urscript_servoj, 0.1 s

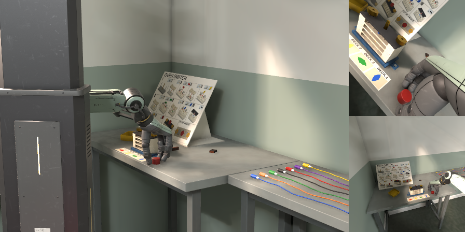R joints 66 -20 107 19 -55 -33, 285 -279 21, 0 0 -100, 78 -63 0, 42, tips 19 26 149, 31 87 150, 8 87 150, -13 48 79. Torso joints 783. Base. Camera -1643 -488 545, 98 7 -19, 7 -100 0
servoj([1.1472, -0.3444, 1.8758, 0.3352, -0.9648, -0.5797])
rq_move(162)
set_thumb([0.019, 0.026, 0.149])
set_index([0.031, 0.087, 0.150])
set_middle([0.008, 0.087, 0.150])
set_ring([-0.013, 0.048, 0.079])
set_torso([0.783])
set_base([0.000, 0.000, 0.0000])

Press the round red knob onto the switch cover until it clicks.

servoj([1.1469, -0.3443, 1.8747, 0.3352, -0.9639, -0.5797])
rq_move(184)
set_thumb([0.019, 0.033, 0.149])
set_index([0.031, 0.081, 0.150])
set_middle([0.008, 0.082, 0.150])
set_ring([-0.013, 0.048, 0.080])
set_base([0.000, 0.000, 0.0001])
